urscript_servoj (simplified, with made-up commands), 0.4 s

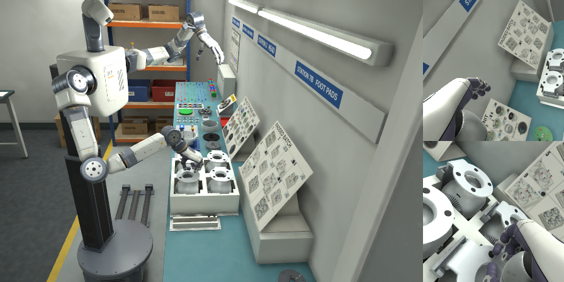R joints 27 26 -41 106 29 -75 17, 523 -89 172, -4 -3 -100, 87 49 -5, 4, tips 18 33 106, 18 62 109, 6 43 74, -9 40 66, -21 39 60. L joints 80 72 -38 111 92 -95 15, 470 343 572, 0 0 -100, -93 38 0, 96, tips 15 21 118, 21 -114 119, 4 -115 121, -13 -115 117, -28 -113 96. Torso joints 861. Base. Camera 858 -1173 929, -20 86 -47, 97 24 4
right: servoj([0.4727, 0.4578, -0.7237, 1.8480, 0.4976, -1.3020, 0.2963])
right: rq_move(243)
right: set_thumb([0.018, 0.033, 0.106])
right: set_index([0.018, 0.062, 0.109])
right: set_middle([0.006, 0.043, 0.074])
right: set_ring([-0.009, 0.040, 0.066])
right: set_little([-0.021, 0.039, 0.060])
left: servoj([1.3917, 1.2565, -0.6661, 1.9297, 1.6073, -1.6547, 0.2702])
left: rq_move(0)
left: set_thumb([0.015, 0.021, 0.118])
left: set_index([0.021, -0.114, 0.119])
left: set_middle([0.004, -0.115, 0.121])
left: set_ring([-0.013, -0.115, 0.117])
left: set_little([-0.028, -0.113, 0.096])
set_torso([0.861])
set_base([0.000, 0.000, 0.0000])

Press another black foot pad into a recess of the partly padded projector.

right: servoj([0.5407, 0.5291, -0.6365, 1.7147, 0.6578, -1.1927, 0.1400])
right: set_index([0.017, 0.061, 0.108])
right: set_ring([-0.010, 0.040, 0.065])
left: servoj([1.3915, 1.2562, -0.6664, 1.9285, 1.6071, -1.6543, 0.2693])
left: set_index([0.021, -0.115, 0.118])
left: set_middle([0.004, -0.116, 0.120])
set_base([0.000, 0.000, 0.0001])
